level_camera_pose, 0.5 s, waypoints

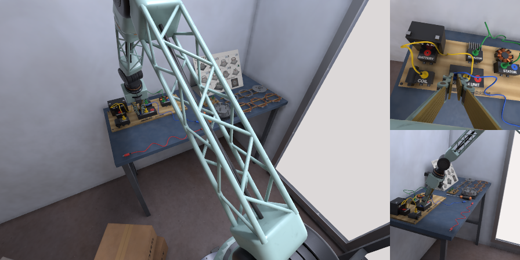R -360 667 901, -16 92 37, 89 -2 45, 10. Base. Camera 744, 0 68 73, 100 0 0
R410667475484592537589498545010 B500500500

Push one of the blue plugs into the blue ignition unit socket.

R410666475482591537589500545025
